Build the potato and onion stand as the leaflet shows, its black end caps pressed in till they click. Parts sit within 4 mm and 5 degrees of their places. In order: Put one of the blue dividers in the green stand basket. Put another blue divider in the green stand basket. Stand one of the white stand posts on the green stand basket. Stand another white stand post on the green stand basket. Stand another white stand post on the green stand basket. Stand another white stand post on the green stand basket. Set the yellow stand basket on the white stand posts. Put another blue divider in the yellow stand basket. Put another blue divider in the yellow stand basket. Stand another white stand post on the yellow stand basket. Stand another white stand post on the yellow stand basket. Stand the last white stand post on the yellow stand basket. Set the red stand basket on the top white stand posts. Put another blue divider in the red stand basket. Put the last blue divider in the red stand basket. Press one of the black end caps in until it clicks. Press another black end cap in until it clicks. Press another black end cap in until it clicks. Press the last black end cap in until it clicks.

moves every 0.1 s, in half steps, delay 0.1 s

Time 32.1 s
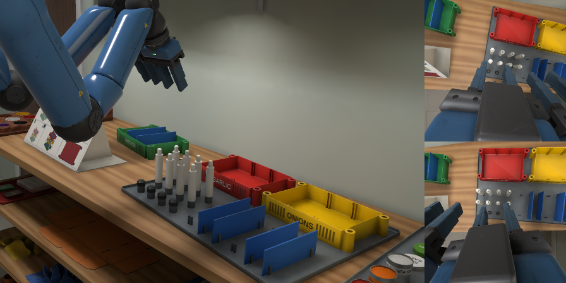C515 R480543552533585542579500438038e437548475 L464543573541585534564500423038e386547527

hold
hold
hold
hold
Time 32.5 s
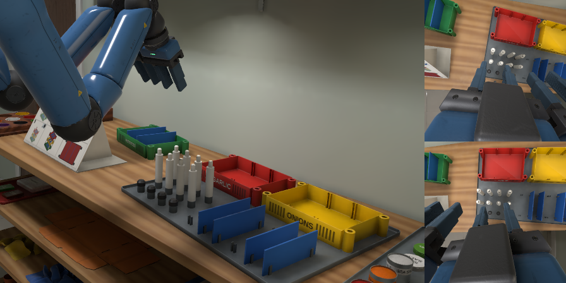C515 R480544553533585542579500438038e437548475 L463544574541585534564500423038e386547527

R500502497 L500502497
R500508500e500508500 L500508500e500508500
R499512501e501514501 L499512501e501514501
R499508501 L499508501
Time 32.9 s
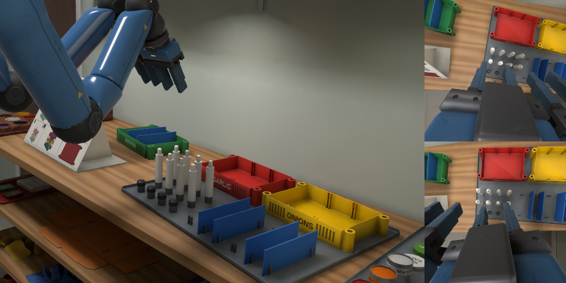C515 R480545553533585542579500438038e437550475 L463545573541585534564500423038e386549527

hold
hold
hold
R499514499 L499514499
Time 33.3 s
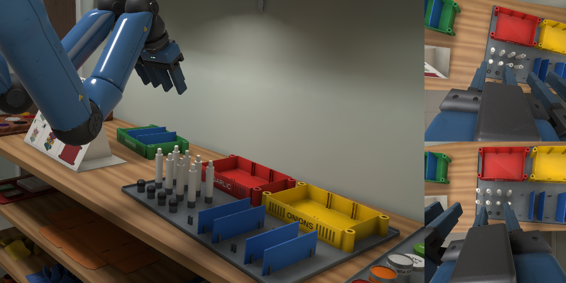C515 R480545553533585542579500438038e437550475 L463545574541585534564500423038e386549527

R500534500 L500534500
R500560500 L500560503
R500580500 L500578503
R500588500 L500588500
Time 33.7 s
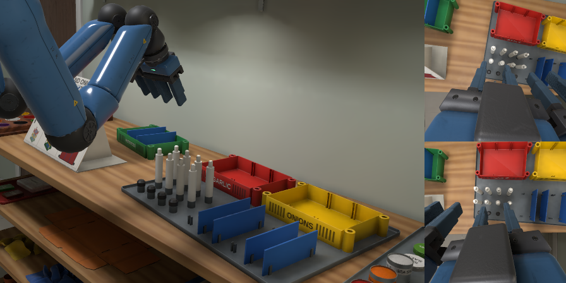C515 R480558553533585541579500438038e434554469 L463558574541585534564500423038e380553524

R500590500 L500590500
R500590500 L500590500
R500584500 L499584501
R499564501 L499564501500502500500
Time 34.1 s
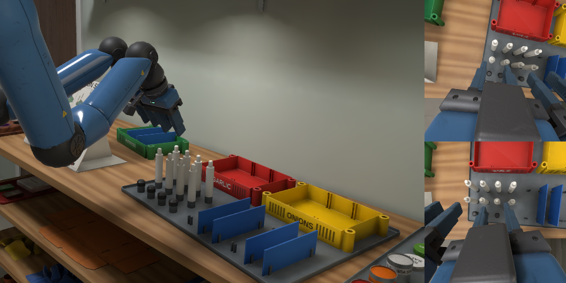C515 R480578553533585541579500438038e431558461 L463578574541585534564500423038e373557521

R499542501 L499542501
R500520500 L500520500
hold
hold
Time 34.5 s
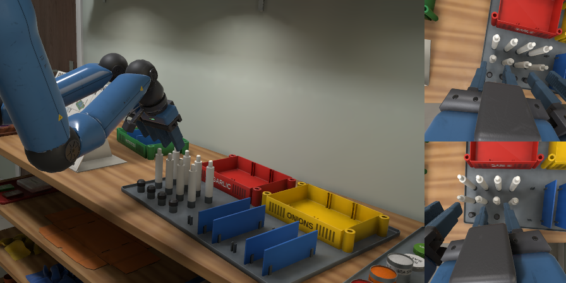C515 R480584553533585542579500438038e430559459 L463584574541585534563500423038e372558520

R499498499
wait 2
L499498501
R499498501
hold
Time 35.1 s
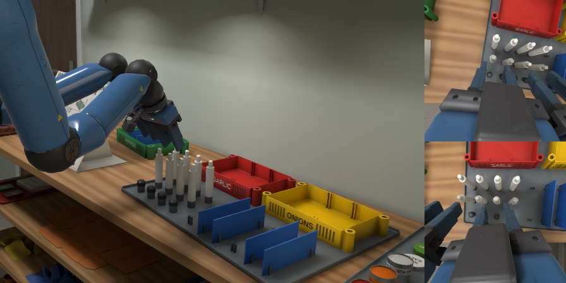C515 R480583553533585542579500438038e430559460 L463583574541585534563500423038e371558520

hold
hold
R510524510500502500500 L509524511
R519550521 L517550522
R520562522500502503500 L519562524499500499500
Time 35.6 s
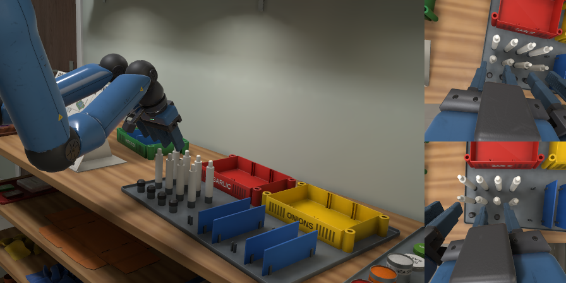C515 R481587555533585541578500438038e431558461 L465587576541585534563500423038e372557521

R517564520 L519564521
R516564515 L516564515
R513560513 L513560513
R509544508 L509546508
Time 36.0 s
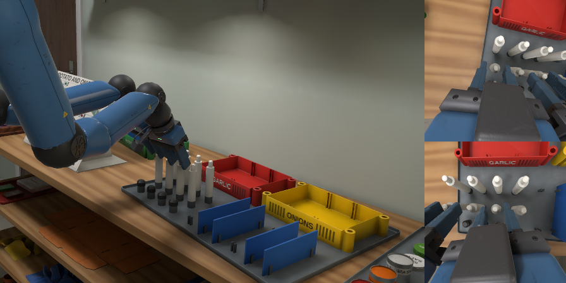C515 R486601559533585541578501437038e433557463 L469601580541585533563500423038e374556523

R504528504 L504528504
R503514503 L501512501
hold
hold
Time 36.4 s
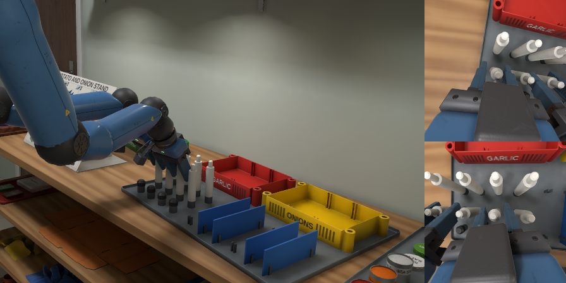C515 R487607560533585541578501437038e433557464 L470607581541585533563500422038e375555524

R499498499500500500462 L500500500500500500462
hold
hold
hold
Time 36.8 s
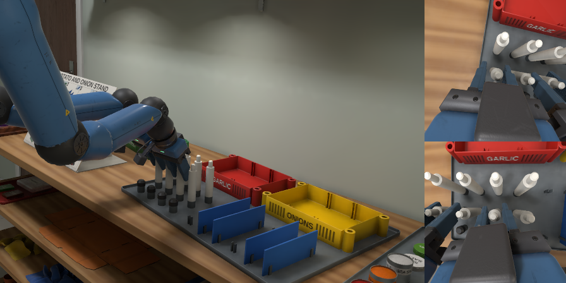C515 R487607560533585541578501437025e433557464 L470607581541585533563500422028e375555524

hold
hold
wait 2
R500488500 L500486500
R500472500 L500470500
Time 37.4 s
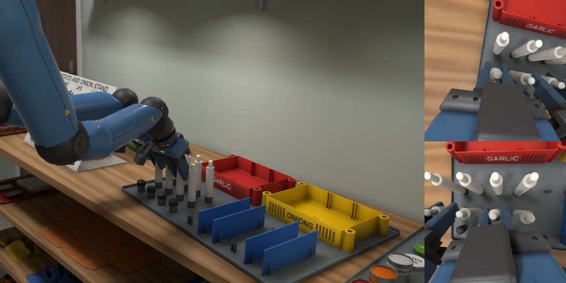C515 R487606560533585541578501437025e433557464 L470606582541585533563500422025e375555524

R500454500 L501454499
R500442500 L500442497
R500440500 L499440499
R499442499 L500442500
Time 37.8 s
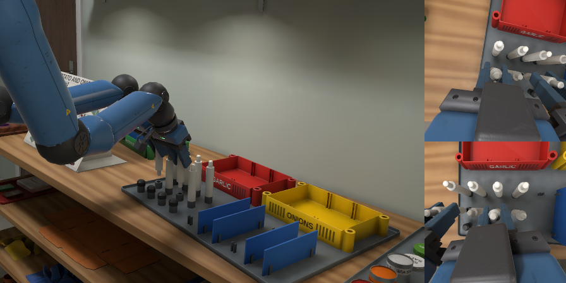C515 R487594560533585541578501437025e434556465 L470594581541585533563500422025e376555524

R500426500 L501424501
R506408503 L502406507
R524420504 L508420530
R547448506 L516448558
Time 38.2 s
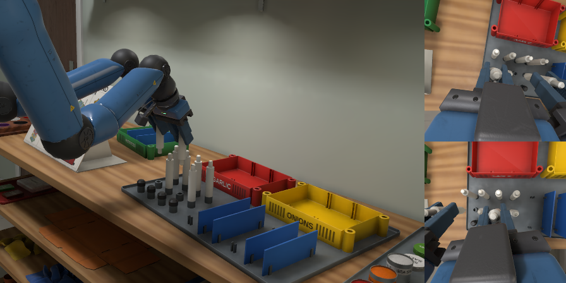C515 R489577560533585541578501437025e436554469 L470577584541585533563499423025e380552527

R571476510499498499500 L524476584500498500500
R587494514 L527492601
R591500516501498499500 L529498608501498499500
R588502513 L529502606
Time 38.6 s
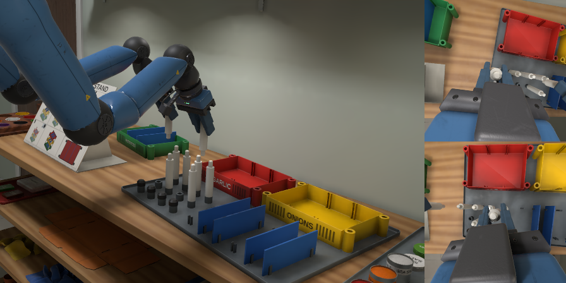C515 R506574563533585541579500438025e446547475 L476574605541585534564499423025e389541540

R569520509 L521520585
R550538506 L514538563501498501500
R524546501501498499500 L506548534
R507544498 L503544508
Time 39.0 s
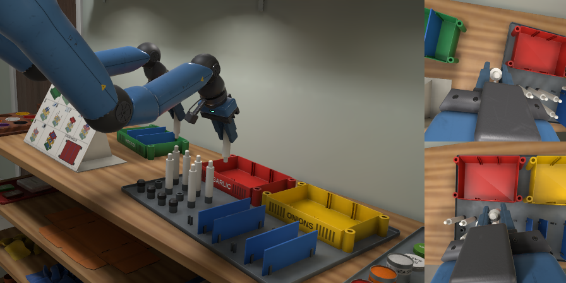C515 R518582565532585542579500439025e452543477 L480582620540585534565500424025e394530549

R499528499500500500500 L500528497501500499500
R499508499
L499500499
hold
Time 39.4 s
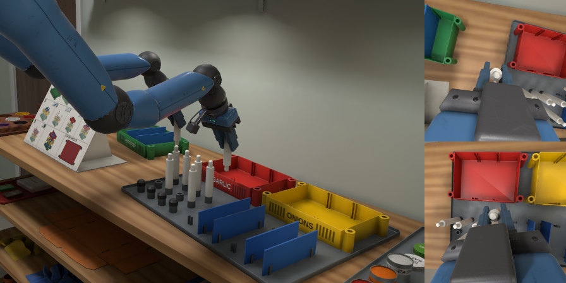C515 R518585565532585542579500439025e452544476 L480585619540585534565500424025e394531549

hold
B502504500
B505510500
R497500503 B509517499
B512523499
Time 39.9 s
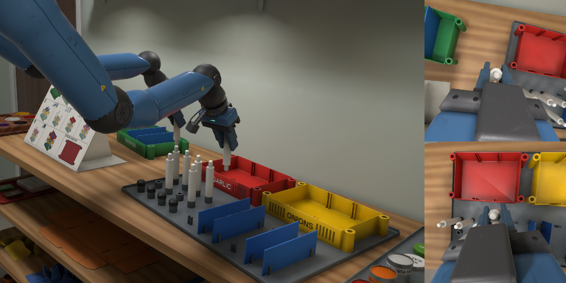C515 R518585567532585542579500439025e450544480 L479585622540585535565501424025e393531553

B516529499
B519535499
B521541499
B523545498
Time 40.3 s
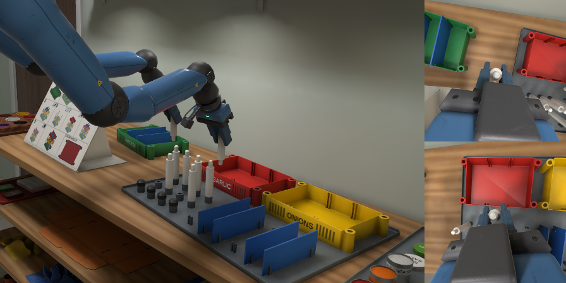C515 R513585582532585542579500439025e445544497 L475585637540585534564500424025e388531569

B525549498
B527552498
B529554498
B530555498
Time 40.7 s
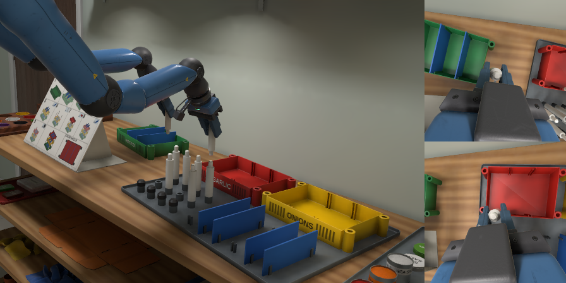C515 R505585605533585542578500438025e437544520 L468585660541585534564500423025e380531594

B529556499
B529557498
B529556498
B528553498
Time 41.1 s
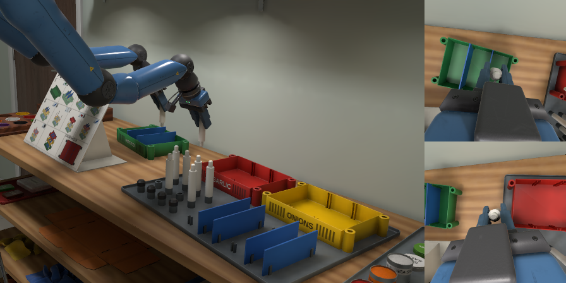C515 R497586631533585541578500438025e429544547 L460585686541585534564500423025e372531620

B526550498
B525547498
B523543499
B520538499
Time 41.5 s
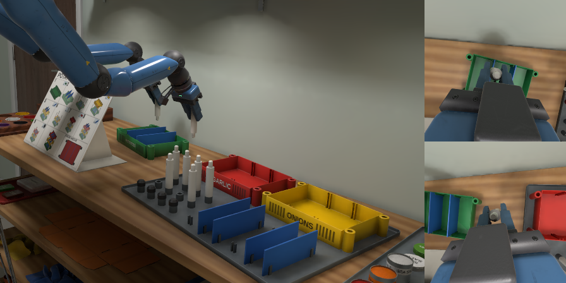C515 R490585654533585541578500437025e422544569 L453585710541585533563500422025e365531643

B517532499
B514526499
B510520499
B507514500
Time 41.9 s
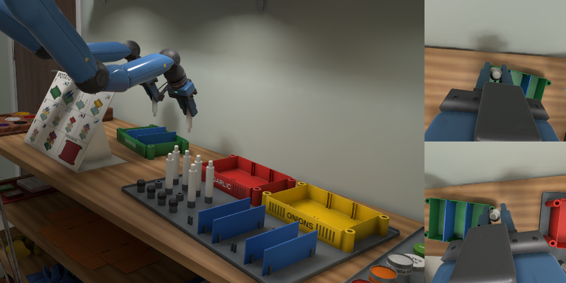C515 R486586669533585541578500437025e418544582 L449586724541585533563500422025e362531656

B504507500
hold
hold
hold
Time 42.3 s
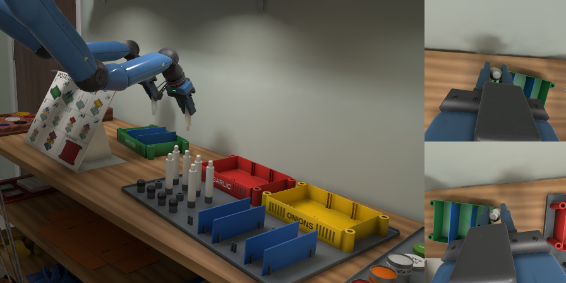C515 R485586671533585541578500437025e417544584 L448585727541585533563500422025e361531658

hold
hold
R497502503 L497504503
R497518503 L496518502
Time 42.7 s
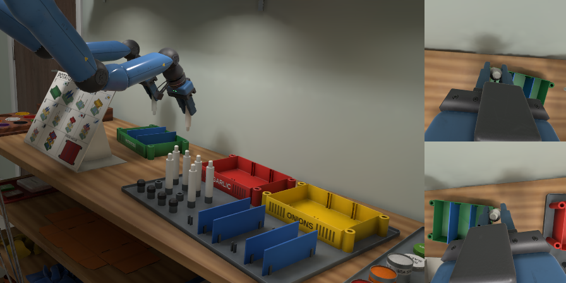C515 R486585671533585541578500437025e417544584 L449585726541585534563500422025e361531658

R496534504 L493534502
R493540505499498501500 L490542502500498500500
R493536505 L492538503
R497520503 L493524502
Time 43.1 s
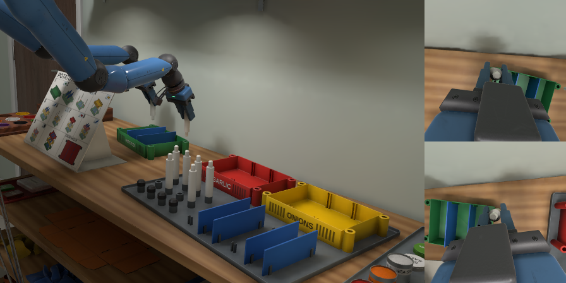C515 R484593672532585541578500438025e417543585 L447593727541585534563500423025e361531658

R499506501
hold
hold
hold
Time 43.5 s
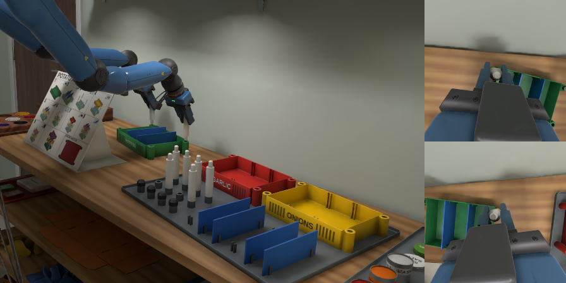C515 R484595672532585541578500438025e417543585 L446595727541585534563500423025e361531658

hold
R501500499 L501500499
hold
R500498497 L501498499
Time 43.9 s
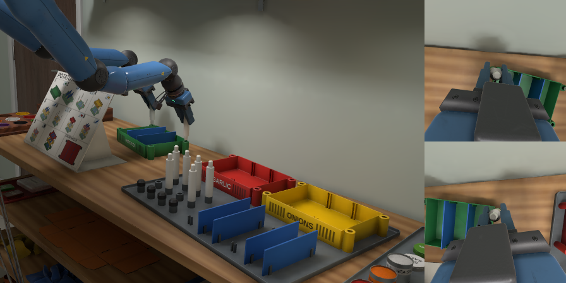C515 R484595672532585541578500438025e417543585 L447595727541585534563500423025e361531658

hold
hold
hold
R500500500 L500500500
R499504501501500501500 L499504501501500501500
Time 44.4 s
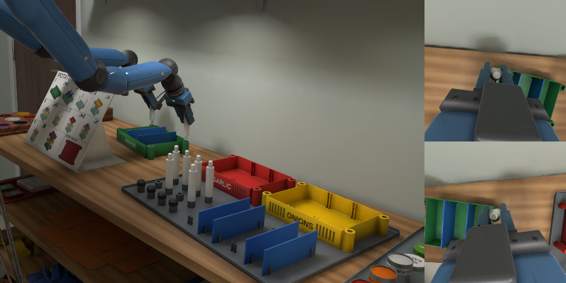C515 R484595672532585541578500438025e417543584 L447595727541585534563500423025e361530658

R499506501 L499506501
R500508500 L499508499
R500510500 L499510499
R500510500 L499510499
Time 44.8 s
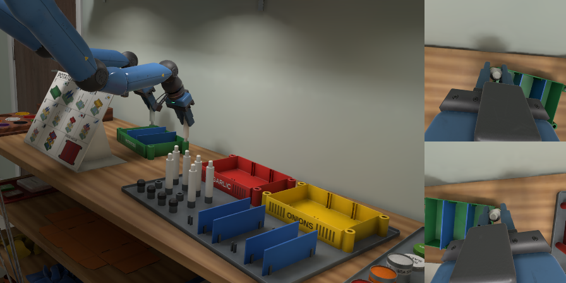C515 R484597672532585541578501438025e417543585 L447597727540585534563501423025e361530659

R500510500 L499510499
R500510500 L499512499
R500510500 L500510500
R499510499 L500510500
